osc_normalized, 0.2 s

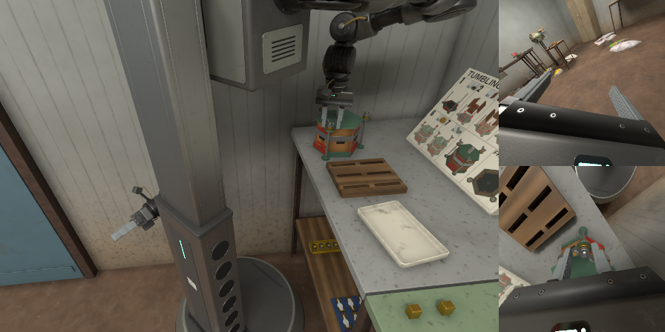R 382 -117 991, 0 0 -100, -40 92 0, 36. L -284 220 747, -99 -1 -14, 8 77 -63, 110. Base. Camera -399 -533 1422, 57 59 -57, 70 -71 -5

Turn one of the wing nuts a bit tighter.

[0.001, 0.001, 0.088, 0.003, -0.001, 0.014, 0.35, 0.000, 0.000, 0.000, 0.000, 0.000, 0.000, -1.00, 0.000, 0.000, 0.000]
